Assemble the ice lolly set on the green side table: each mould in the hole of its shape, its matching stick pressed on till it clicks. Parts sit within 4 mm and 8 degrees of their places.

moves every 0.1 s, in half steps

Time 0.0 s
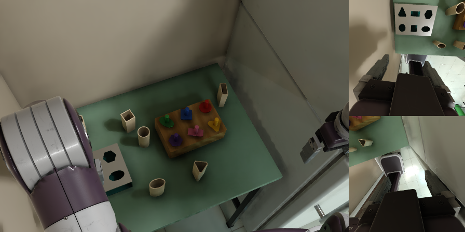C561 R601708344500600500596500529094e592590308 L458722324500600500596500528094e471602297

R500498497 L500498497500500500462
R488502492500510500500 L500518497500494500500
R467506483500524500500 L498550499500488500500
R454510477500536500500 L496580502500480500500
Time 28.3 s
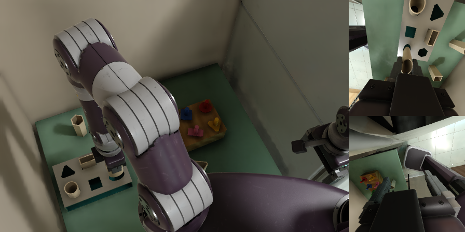C561 R597717339500600500537500407094e601592322 L473758351500600500459500591028e472631352

L502532501
L501532498
L501524498502500501500
L501518498
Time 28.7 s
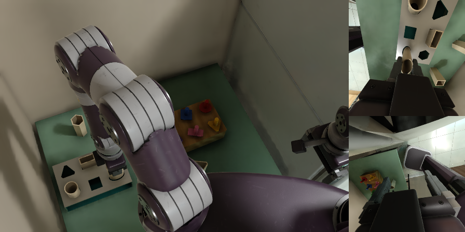C561 R597717339500600500537500407094e601592321 L473765352499600501460499591028e471637354

L501518498
L501518498
L501518498
L501518498
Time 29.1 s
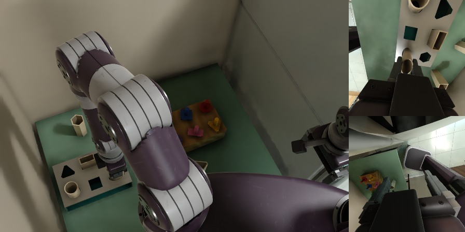C561 R597717339500600500537500407094e601592322 L473769351499600501460499591028e470642355

L501518498
L501520498
L501522498
L501520498
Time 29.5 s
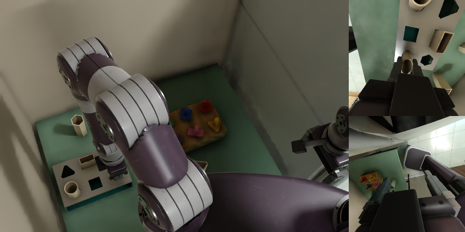C561 R597717339500600500537500407094e601592322 L473774351499600501460499591028e470647356

L500516500500500500510
L500508500500500500509
L501502498
hold
hold
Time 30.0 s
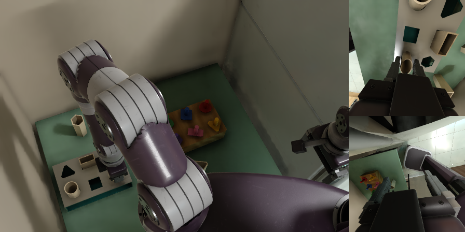C561 R597717339500600500537500407094e601592322 L473776351499600501460499591037e469649356

hold
L501466498
L496438505500502500500
L476438532500514500500
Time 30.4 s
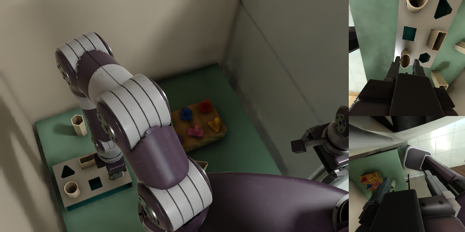C561 R597717339500600500537500407094e601592322 L473770352499600501460499592037e470643355

L451456561500526500500
L435476579500530500500
Re499500502 L429488586498532499517e492502509
Re497500503 L429494589498532499500e491516511
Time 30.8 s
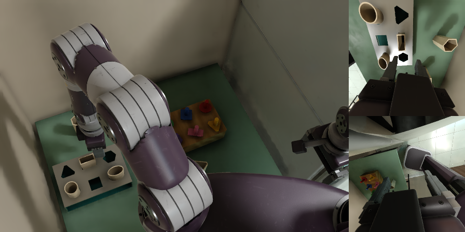C561 R597717339500600500537500407094e601592322 L458764370500600500483500598054e469638356

L429494589500532500500
L430496588502532501500
L433498582502530501500
L447508565502524501500
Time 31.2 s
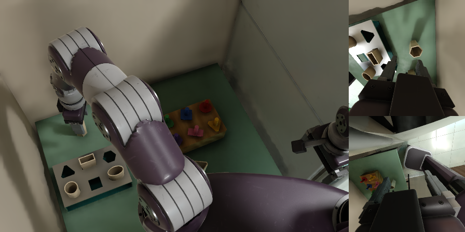C561 R597717339500600500537500407094e601592322 L444764388500600500505500600054e465645359

L464518545502518501500
L483514523502510501500
hold
L501496498
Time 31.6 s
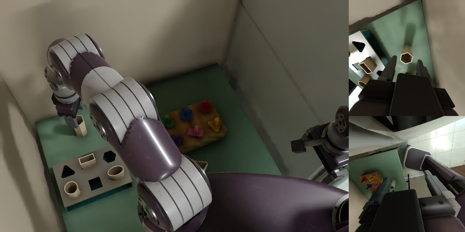C561 R597717339500600500537500407094e601592322 L440767392500600500512500599054e464651361

hold
L501498498
hold
L501512498
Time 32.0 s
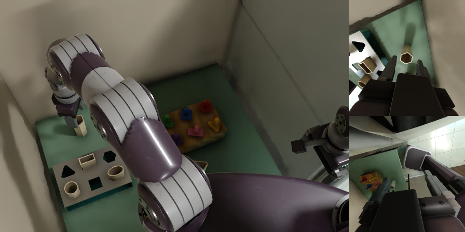C561 R597717339500600500537500407094e601592322 L440767393500600501511499599054e464651361

L501534498500498500500
L501546498
L500544500
L501530498
